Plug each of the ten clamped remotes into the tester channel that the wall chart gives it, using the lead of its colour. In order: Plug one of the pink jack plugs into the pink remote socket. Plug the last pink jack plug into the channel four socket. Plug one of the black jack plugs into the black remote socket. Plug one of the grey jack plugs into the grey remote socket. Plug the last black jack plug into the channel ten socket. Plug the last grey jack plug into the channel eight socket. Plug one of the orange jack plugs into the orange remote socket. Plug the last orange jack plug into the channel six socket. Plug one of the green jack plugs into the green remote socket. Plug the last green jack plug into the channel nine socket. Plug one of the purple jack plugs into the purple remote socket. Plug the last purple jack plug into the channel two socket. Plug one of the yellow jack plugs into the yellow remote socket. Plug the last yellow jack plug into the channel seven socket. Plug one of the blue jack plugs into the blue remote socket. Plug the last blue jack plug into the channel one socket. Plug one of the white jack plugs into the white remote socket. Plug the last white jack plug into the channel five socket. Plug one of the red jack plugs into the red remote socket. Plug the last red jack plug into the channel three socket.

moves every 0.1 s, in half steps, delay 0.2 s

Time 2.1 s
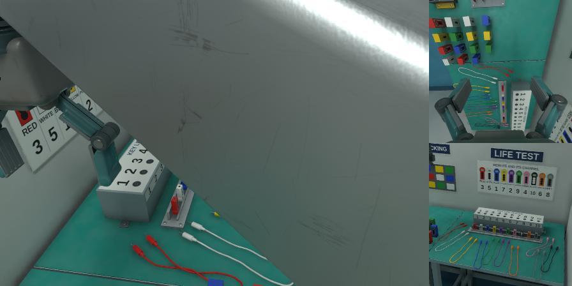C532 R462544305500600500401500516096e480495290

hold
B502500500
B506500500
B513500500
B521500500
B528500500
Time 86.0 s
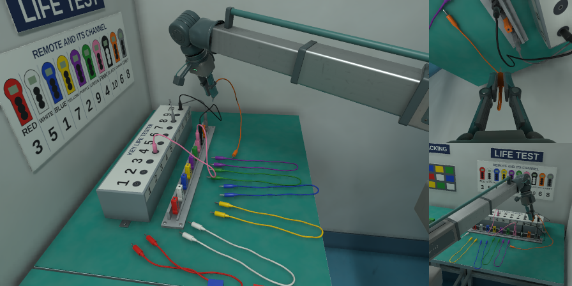C532 R494590470527590534422499563010e502541439

R485588474509434495500
R497588482503450500500
R498572491500470500500
R499556496
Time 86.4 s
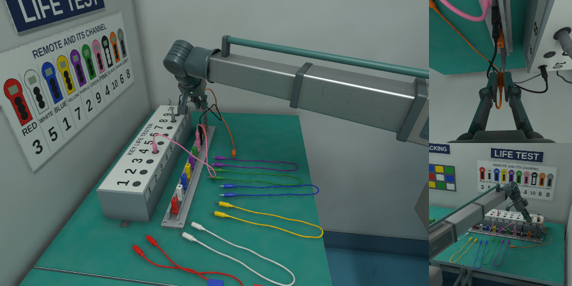C532 R488601466515582556403500526010e500555423

R499534498
hold
hold
hold
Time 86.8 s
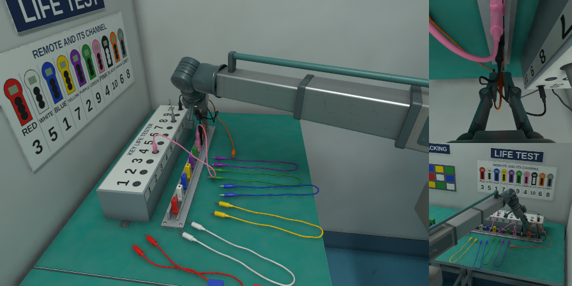C532 R488610465510582557401500516010e504564421

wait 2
R498502501
R496504501
R496508501
R497510500
R500512500
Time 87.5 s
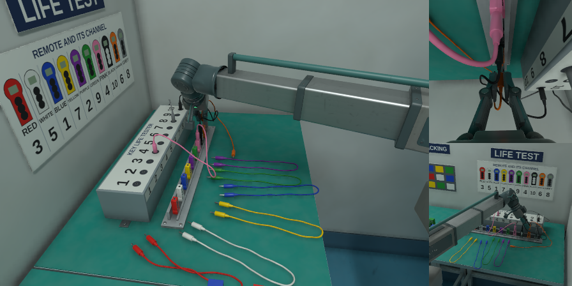C532 R487611465510582557401500517010e504564421

R500514500
R500514500
R500516500
R497520500
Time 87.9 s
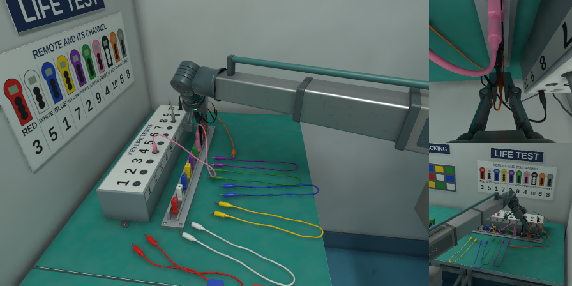C532 R487612466510582557401500517010e503566421

R496520501
R496522501
R496522501
R496526501
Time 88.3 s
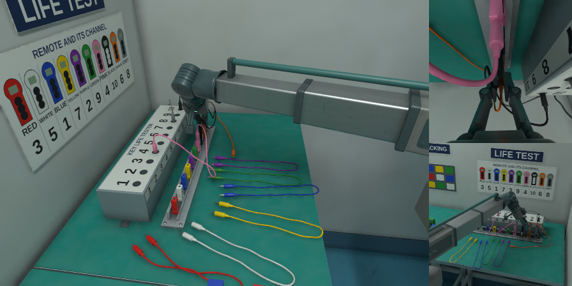C532 R488614465510582557401501517010e503568421

R496528501
R496528501498500501500
hold
hold
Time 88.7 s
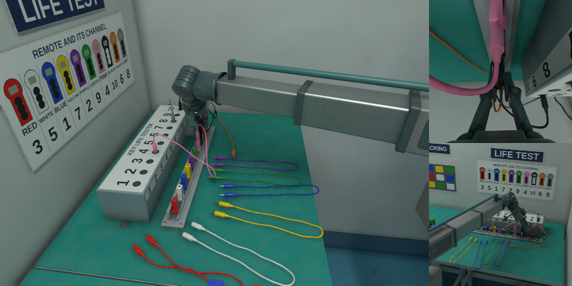C532 R488615465510581558401500516010e503569421

hold
R496510501
R496502501497500500510
R496500501
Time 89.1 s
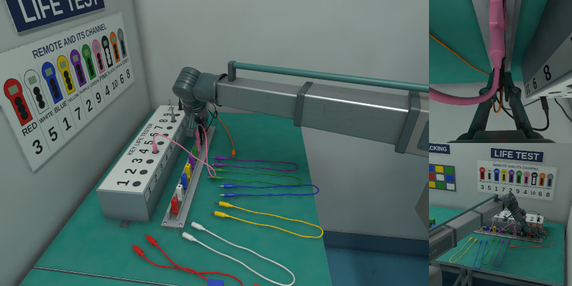C532 R488616465510581558401500516010e504570421

hold
hold
R502498499
R499480493
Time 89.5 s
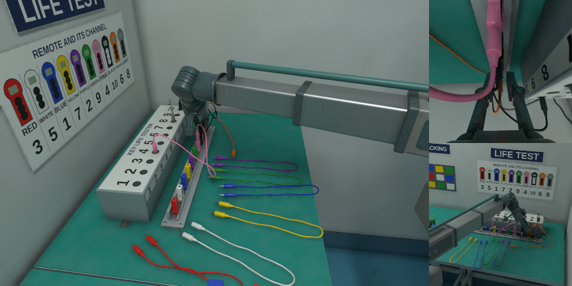C532 R487615465510582557401500516020e503569421

R499454486
R497418480
R500388480498500501500
R510372480482502503500
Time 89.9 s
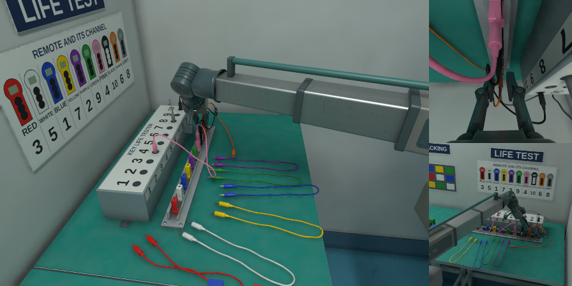C532 R487611464510582557401500516020e503566420

R527372479462504507500
R554406465437506511500
R578448450418506515500
R592484439405508518500
